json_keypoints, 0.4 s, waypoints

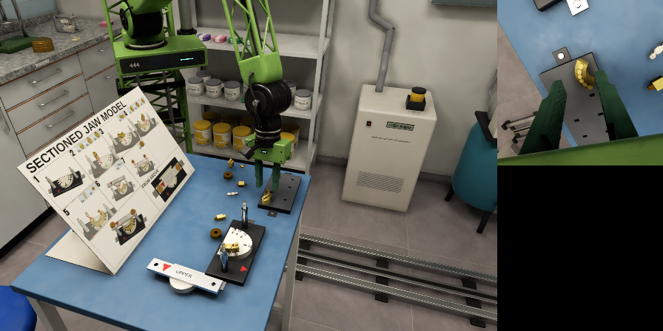R 913 193 919, 18 -6 -98, -73 -68 -10, 36. Base. Camera 1601 -105 1513, -77 28 -57, 34 94 -1
{"arm": {"points": [891.1, 199.6, 1036.4, 933.5, 211.7, 921.3, 892.9, 173.5, 915.9]}, "base": [0.0, 0.0, 0.000]}

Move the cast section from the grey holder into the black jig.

{"arm": {"points": [891.1, 210.8, 1037.3, 931.7, 212.6, 921.4, 898.8, 171.1, 921.3]}, "base": [-0.3, -0.5, 0.000]}
